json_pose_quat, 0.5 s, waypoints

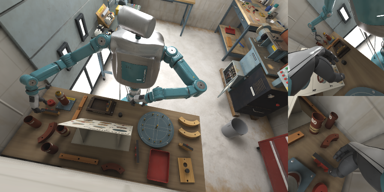R 491 -577 977, -20 1 -98, 98 1 -20, 37, tips 15 21 124, 21 73 126, 4 73 125. L 367 86 1062, 0 -1 -100, 0 100 -1, 44, tips 16 -18 124, 21 -77 126, 4 -76 125. Base. Camera 827 110 1877, -55 1 -83, -16 98 11
{"right": {"position": [0.491, -0.577, 0.977], "rotation": [0.075, -0.699, -0.708, 0.070], "gripper": 0.037, "thumb": [0.015, 0.021, 0.124], "index": [0.021, 0.073, 0.126], "middle": [0.004, 0.073, 0.125]}, "left": {"position": [0.367, 0.086, 1.062], "rotation": [0.000, 0.001, -1.000, 0.007], "gripper": 0.044, "thumb": [0.016, -0.018, 0.124], "index": [0.021, -0.077, 0.126], "middle": [0.004, -0.076, 0.125]}, "base": [0.000, 0.000, 0.000]}

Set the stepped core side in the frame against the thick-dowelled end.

{"right": {"position": [0.492, -0.579, 0.950], "rotation": [0.073, -0.699, -0.708, 0.074], "thumb": [0.015, 0.021, 0.125]}, "left": {"position": [0.381, 0.244, 1.062], "rotation": [-0.001, 0.001, -1.000, 0.001], "thumb": [0.016, -0.017, 0.124], "index": [0.021, -0.077, 0.125]}}
